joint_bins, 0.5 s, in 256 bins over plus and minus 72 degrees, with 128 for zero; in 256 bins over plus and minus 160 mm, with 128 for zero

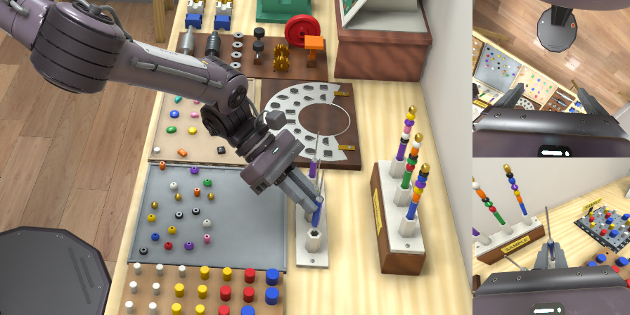R joints 83 68 -120 90 -37 -59 -19, 527 -568 120, 44 -73 -53, -85 -52 0, 12. L joints 155 7 -109 116 -46 53 -150, 304 -52 413, 0 0 -100, 0 100 0, 110. Torso joints 856. Base. Camera 85 -1170 922, 32 65 -69, 90 -43 2

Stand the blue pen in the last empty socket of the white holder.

125 124 124 124 136 129 126 19 128 128 128 128 128 128 128 255 128 128 128 128
